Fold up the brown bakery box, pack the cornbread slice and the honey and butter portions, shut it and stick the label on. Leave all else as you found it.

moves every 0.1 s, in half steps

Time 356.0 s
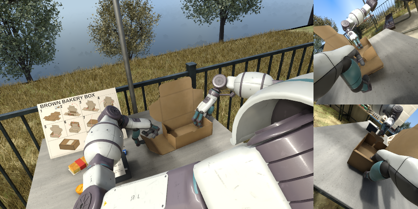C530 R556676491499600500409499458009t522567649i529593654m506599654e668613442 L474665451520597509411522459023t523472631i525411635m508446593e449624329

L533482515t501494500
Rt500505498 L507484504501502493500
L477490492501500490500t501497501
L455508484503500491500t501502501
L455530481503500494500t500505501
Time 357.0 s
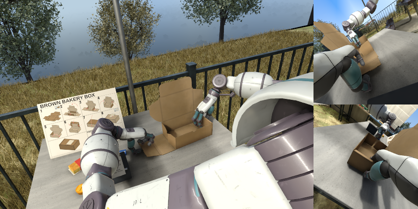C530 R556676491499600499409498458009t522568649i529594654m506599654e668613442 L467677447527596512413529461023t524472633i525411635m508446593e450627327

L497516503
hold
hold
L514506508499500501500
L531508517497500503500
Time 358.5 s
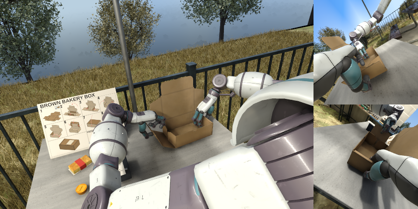C530 R556676491499600499409498458009t522567649i529594654m506599654e668613442 L486655456537592516417540462024t524472633i525411635m508446593e452627331

L551454525504500487500t499500500
L557460528506500489500
L561468529504500493500
L560478528501500496500
L541488521
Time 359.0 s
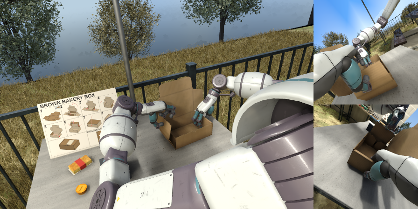C530 R556676491499600499409498458008t522568649i529594654m506599654e668613442 L501646463543588519419547463024t524473633i525411635m508446593e456630337

hold
hold
hold
L499502501
L497500500t501500500
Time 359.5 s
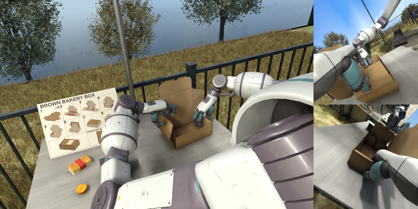C530 R556676491499600499409498458008t522568649i529594654m506599654e668613442 L501645463543588519420547463024t524472633i525411635m508446593e457630338

L477492492
L455482484e477482483
L439476477
L437474475
L429462473500502497500
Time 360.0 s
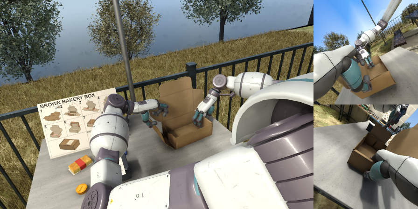C530 R556676491499600499409498458008t522568649i529594654m506599654e668613442 L490640458543588519420547464024t524473633i525411635m508446593e452627334

L418452470501502496500
L405468471503500491500
L398498476503500489500e483484483
L399536483504500487500
L404560490504500487500
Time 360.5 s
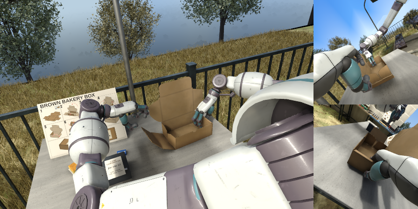C530 R556676491499600499409498458008t522568649i529594654m506599654e668613442 L466638451550583523424555466024t524473633i525411635m508446593e448622329

L414578494504500487500
L419574497504500487500
L448550499
L479524502501500499500
hold
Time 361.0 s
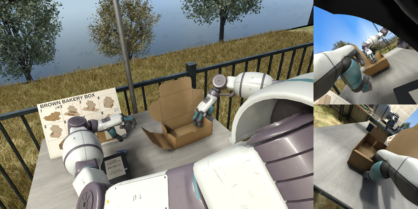C530 R556676491499600499409498458008t522568649i529594654m506599654e668613442 L452649450557578525429562468024t524473633i525411635m508446593e450624334

hold
Lt501491503i504507503m499506501
L500502503t501486503m499500507
Li504507503m499497510
Lt500494502i502507502m500496510
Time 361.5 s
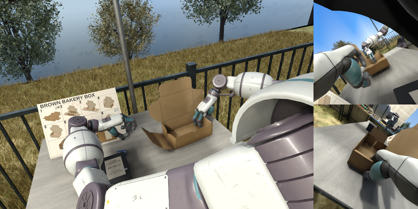C530 R556676491499600499409498458008t522568649i529594654m506599654e668613442 L453649450556579525428561468008t525460636i529418638m507446601e450624334

Lt499499503i501508502m500495510
Lt499501503i500508502m500494510
Lt499502504i500507501m500494510
Lt499502505i500503502m499493510
Rt501506497 Lt499503505i500500503m499492509
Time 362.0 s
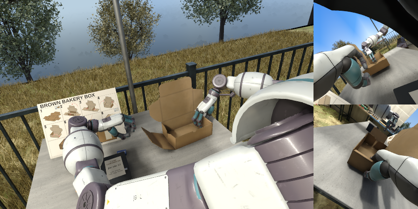C530 R556676491499600499409498458008t522568649i529594654m506599654e668613442 L453649450556579525428561468008t524461642i530428641m508439615e450624334

Lt499503504i500498503m499492509
Lt499503504i500497504m499492508
Li500497503m500494507
L499506501t499502503i500497504m500496506
L501532499t500502502i500496503m500498505
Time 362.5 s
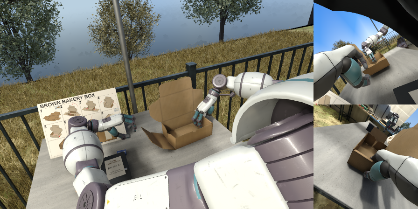C530 R556676491499600499409498458008t522568649i529594654m506599654e668613442 L453650450556579525428561468020t523465649i530423647m506427628e450624334

L506560497t499504503i500496503m500499505e510514498
L520572503t499508504i500495503m500498505e516520501
L533560512t499506504i500496503m500498505e518522504
L547536518t499504503i500496503m500498505e518522504
L548510522i500496503m500498505e513516501
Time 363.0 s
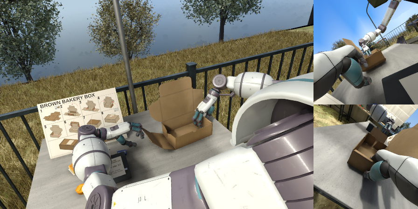C530 R556676491499600499409498458008t522568649i529594654m506599654e668614442 L459663451556579525428562468032t522473653i530417652m506425636e454629334

L550490523t500501500i500495502m500498505
L550486523i500495502m500497505
L553486523499500501500m500496505
L553488523497500506500m500496505
L554490522494500511500m500495505
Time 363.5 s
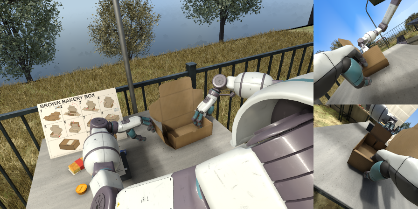C530 R556676491499600499409498458008t522568649i529594654m506599654e668613442 L472660457555580524427560467039t521474653i530410655m506420644e457631335

L553488523495500514500m500495504
L554488522495500514500m500496504e497492506
L554490519494500511500m500496504e497494506
L554494516m499498504e506502506
L554498516500500500500m499498503e513512507
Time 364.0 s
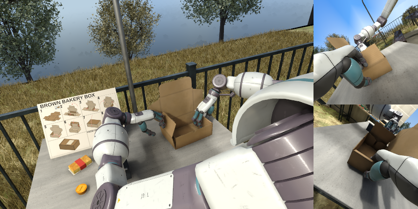C530 R556676491499600499409498458008t522568649i529594654m506599654e668613442 L486657462546587520421550464041t521474653i530411654m506414651e457631337

L555504515500500503500i500499500m499498503e513510507
L555508515497500509500i500497500m500496503e509506508
L553514515492500520500i500493501e502494516
L548522516488500527500i501487502m501497502e497484525
L537522517483500534500i501493501m501495503
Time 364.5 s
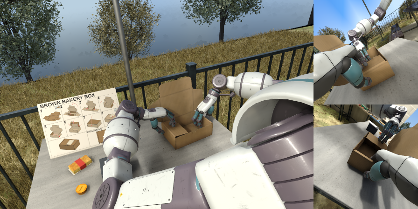C530 R556676491499600499409498458009t522568649i529594654m506599654e668613442 L499659466533593515415536462046t521474653i530406655m506410654e458630340

L526522514483500537500i500501500m501495503
L516520510485500538500i500504500
L507522507485500538500i499505500m500500501
L500524503483500537500i500503500m499505498
L499528501482500538500
